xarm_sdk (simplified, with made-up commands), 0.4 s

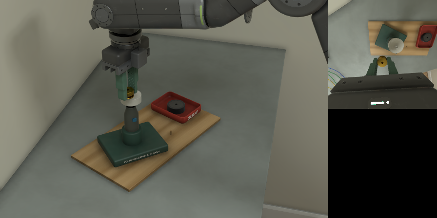R 671 -140 215, 0 0 -100, -35 -94 0, 27. Camera 356 798 828, 20 -81 -56, -97 -24 0
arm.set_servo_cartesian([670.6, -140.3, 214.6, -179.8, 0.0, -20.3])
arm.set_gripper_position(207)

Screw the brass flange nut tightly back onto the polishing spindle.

arm.set_servo_cartesian([682.6, -195.7, 204.1, -180.1, 0.1, -24.3])
arm.set_gripper_position(2)
